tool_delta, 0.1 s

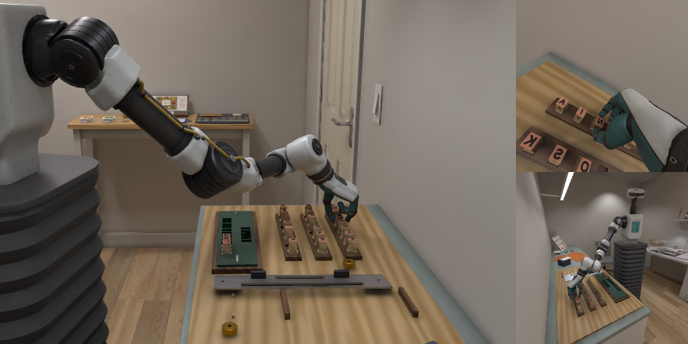R 219 495 1399, -1 98 21, 100 0 6, 14, tips 15 27 124, 15 68 125, 6 43 74, -10 40 66, -21 39 60. Base. Camera 546, 0 26 97, 100 -1 0

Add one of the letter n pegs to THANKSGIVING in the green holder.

R500500500500500500499t500502500i500497500m500500500r500501499l500500500 B500500500
